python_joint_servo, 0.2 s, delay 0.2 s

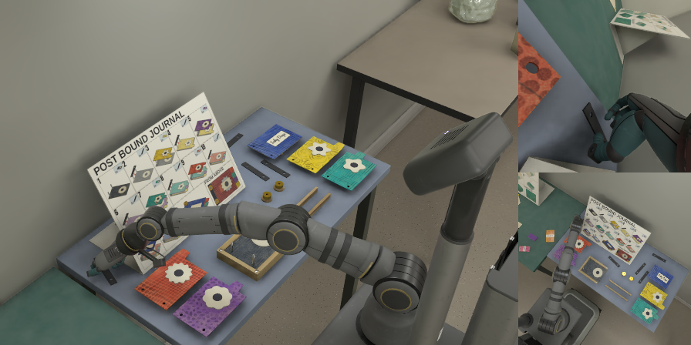R joints -19 66 12 41 3 30 -61, 683 291 9, 44 -17 -88, 36 93 -1, 16, tips 14 19 91, 14 59 91, 6 37 62. Torso joints 458. Base. Camera -249 972 1264, 45 -62 -64, -80 -61 4
arm.servo_j([-0.327, 1.146, 0.204, 0.721, 0.054, 0.524, -1.067])
arm.gripper.move(0.016)
arm.move_thumb(0.014, 0.019, 0.091)
arm.move_index(0.014, 0.059, 0.091)
arm.move_middle(0.006, 0.037, 0.062)
torso.move(0.458)
base.move(0.000, 0.000, 0.000)

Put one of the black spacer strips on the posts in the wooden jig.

arm.servo_j([-0.319, 1.164, 0.215, 0.720, 0.058, 0.505, -1.080])
arm.gripper.move(0.008)
arm.move_thumb(0.014, 0.024, 0.091)
arm.move_index(0.015, 0.053, 0.092)
